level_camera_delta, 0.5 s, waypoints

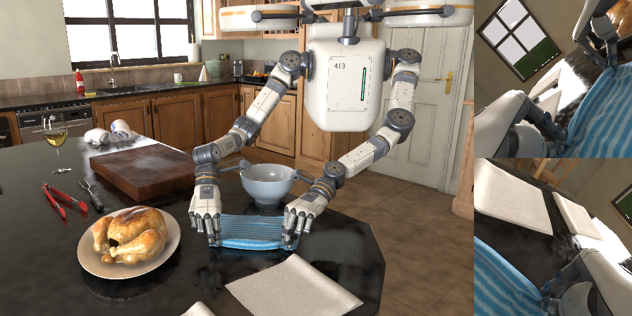R -67 488 848, 2 100 -8, 1 -8 -100, 0, tips 17 40 124, 25 50 126, 8 49 126, -10 43 56, -22 42 50. L 117 488 831, -31 89 -33, 60 45 66, 0, tips 14 -39 125, 24 -48 125, 7 -50 126, -10 -43 56, -22 -42 51. Camera 511, -1 31 95, 100 2 0

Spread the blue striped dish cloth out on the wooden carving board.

R500508506t501523490i495487494m498490494r500499501l500500501 L502506506501500499500t503477490i496510496m498512493r500500500l501501500
